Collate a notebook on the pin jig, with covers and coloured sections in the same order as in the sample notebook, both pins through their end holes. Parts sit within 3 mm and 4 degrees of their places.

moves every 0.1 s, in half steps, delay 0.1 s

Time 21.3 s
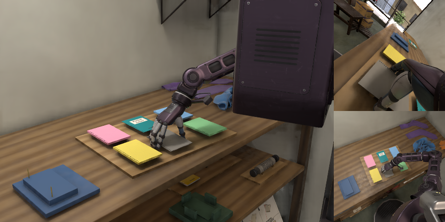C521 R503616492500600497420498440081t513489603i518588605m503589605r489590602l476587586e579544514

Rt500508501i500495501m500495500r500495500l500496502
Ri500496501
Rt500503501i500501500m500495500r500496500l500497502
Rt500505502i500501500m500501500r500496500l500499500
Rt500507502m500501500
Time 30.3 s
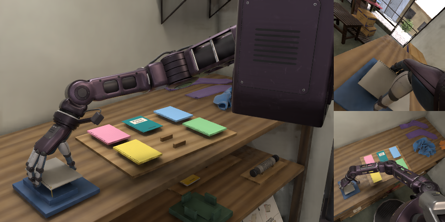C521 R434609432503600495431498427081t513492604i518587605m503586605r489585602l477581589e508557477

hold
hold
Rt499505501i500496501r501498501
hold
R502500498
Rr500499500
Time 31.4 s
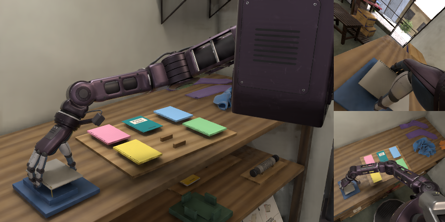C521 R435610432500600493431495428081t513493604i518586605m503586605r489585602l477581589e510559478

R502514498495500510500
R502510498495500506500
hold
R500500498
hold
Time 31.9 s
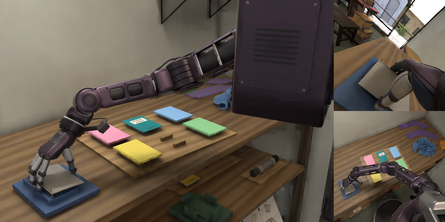C521 R435612432495599490431489428081t512493604i518586605m503586605r489585602l477581589e512561478

hold
Rt500502500i500498500r500499500
Rt501500500i500499500r500500501
Rt500498500i500502500m500502500r500502500l500502499
Rt500496499i500504499m500504500r500504500l500503498
Ri500503499r500504500l500503498
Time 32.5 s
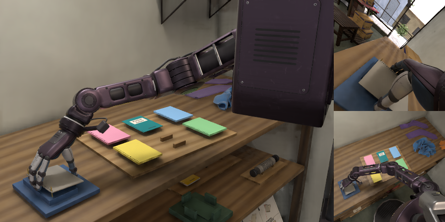C521 R435612432495599490431489428081t513490603i518588604m503587605r489586602l477582589e512561478

Rr500503500l500504498
R500490498t501500500i500502499l500502499
R502472498t500501500l500502499e497482514
R508454503l500502499
R521442514i500503499l500501500
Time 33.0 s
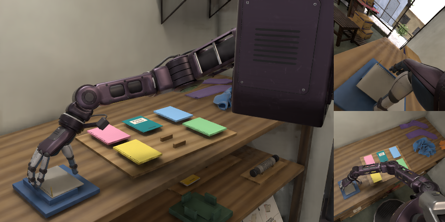C521 R435609432495599490431490428081t513489603i518586605m503590605r489590602l477586587e512560479

R541450534l500501500
R563470555
R579490569500500498500
R587498574502502498500
R587500574502502496500
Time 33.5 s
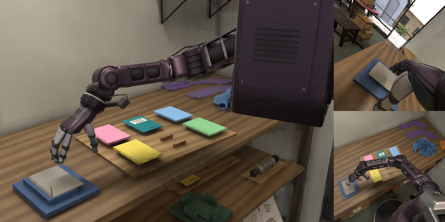C521 R450600446495599491430490429081t513489603i518589604m503590605r489590602l477587586e527556497

R585502573502502496500
R583500573502502496500e587480553
R585500573500504496500e591474550
R587500574500504496500
R585500573
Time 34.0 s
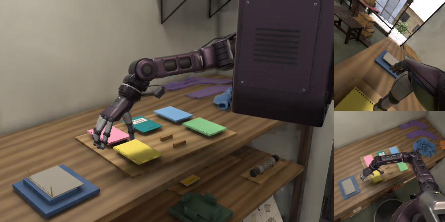C521 R472600465497600492428492431081t513489603i518589604m503590605r489590602l477587586e549552510

R583500573502502496500
R583500573502502496500
R585500573502504496500
R585500573
R583500573502502496500
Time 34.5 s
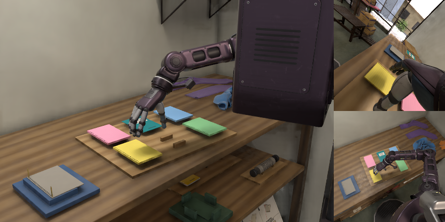C521 R491601482499600494426495433081t513489603i518589604m503590605r489590602l477587586e568545514

R581500571502502496500
R581500573502504496500
R583500573
R585500573502502498500
R583500573502502498500
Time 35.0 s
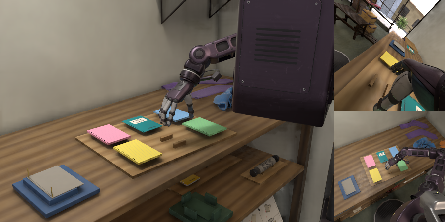C521 R512601501500600495425497434081t513489603i518589604m503590605r489590602l477587586e587534514

R579504571
R573510566
R559520552500500498500
R539528534
R520528516
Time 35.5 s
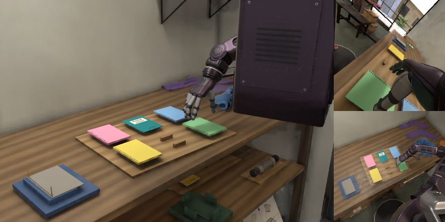C521 R530603517501600495424498435081t513489603i518589604m503590605r489590602l477587586e596525512

hold
hold
hold
hold
hold
R498500500
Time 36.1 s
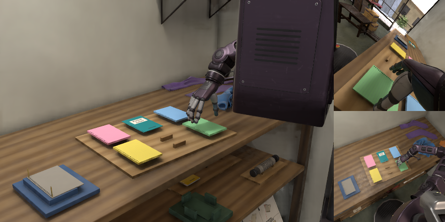C521 R532606518501600496424498435081t513489603i518589604m503590605r489590602l477587586e596526512

R496500500
hold
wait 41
R500510498
R500522498
R498532498
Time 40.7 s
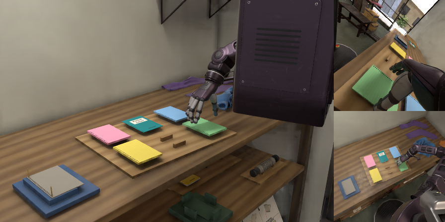C521 R531607518501600496424498435081t513489603i518589604m503590605r489590602l477587586e595527513

R498532500
R498526498
R500518498
hold
hold
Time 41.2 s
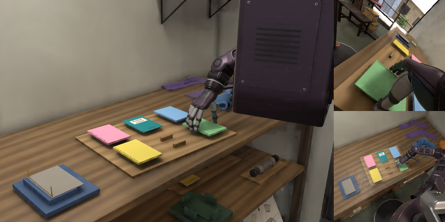C521 R531614518501600495424498435081t513489603i518589604m503590605r489590602l477587586e593531513

hold
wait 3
Rt500509502i500495501m500495500r500495500l500496502
Ri500495501
Rm500495500r500496500l500496502
Rt500503501i500501500m500495500r500496500
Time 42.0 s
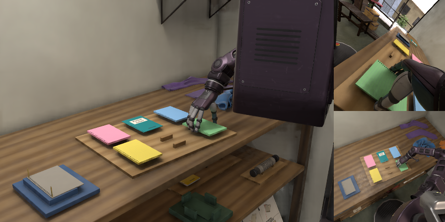C521 R531614518501600496424498435080t512493604i518586605m503585605r489585602l477581589e593531513

Rt500505501m500499500r500496500
Rt500511502i500499500r500501500
Rt500516502i500495501m500499500r500499500
R498500498t500516502m500496500
R498498498i500494502m500495501
